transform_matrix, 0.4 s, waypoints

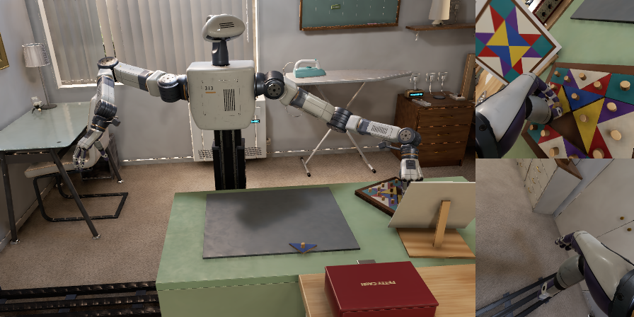R 320 -519 1021, 0 0 -100, 77 -64 0, 96, tips 15 -12 123, 21 106 124, 4 106 125, -13 107 122, -28 104 102. L 387 715 891, 2 2 -100, -98 18 -2, 1, tips 16 -35 124, 16 -59 126, 7 -44 71, -10 -40 63, -21 -39 57. Base. Camera 1745 164 1684, -91 -6 -42, -4 100 -4
right matrix: 0.639 0.769 0.002 0.320 0.769 -0.639 0.001 -0.519 0.002 0.001 -1.000 1.021; gripper: 0.096; thumb: 0.015 -0.012 0.123; index: 0.021 0.106 0.124; middle: 0.004 0.106 0.125; ring: -0.013 0.107 0.122; little: -0.028 0.104 0.102
left matrix: -0.175 -0.984 0.020 0.387 -0.984 0.175 0.018 0.715 -0.021 -0.017 -1.000 0.891; gripper: 0.001; thumb: 0.016 -0.035 0.124; index: 0.016 -0.059 0.126; middle: 0.007 -0.044 0.071; ring: -0.010 -0.040 0.063; little: -0.021 -0.039 0.057
base: 0.000 0.000 0.000

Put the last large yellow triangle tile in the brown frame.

right matrix: 0.639 0.769 0.002 0.320 0.769 -0.639 0.001 -0.520 0.002 0.001 -1.000 1.021
left gripper: 0.008; thumb: 0.016 -0.031 0.125; index: 0.016 -0.063 0.126; ring: -0.010 -0.040 0.062
